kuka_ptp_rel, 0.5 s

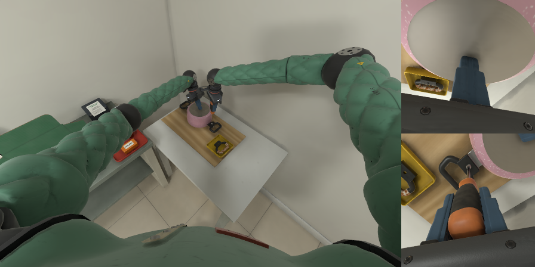R joints 83 18 -114 77 89 -63 126, 853 -9 948, 0 0 -100, 91 41 0, 29. L joints 57 13 -62 43 -102 85 72, 927 75 865, -28 -32 -90, 76 -65 0, 0. Torso joints 912. Base. Head 5 53. Camera 139 6 1662, 59 5 -81, 8 -100 0

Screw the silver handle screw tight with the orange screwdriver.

R: PTP_REL {A1 0.88, A2 0.16, A3 -0.39, A4 0.77, A5 0.41, A6 -0.18, A7 -12.69}
R: GRIP(0.0)
L: PTP_REL {A1 -0.02, A2 0.16, A3 0.01, A4 0.38, A5 0.00, A6 0.06, A7 0.21}
SET_torso({t1 -0.9})
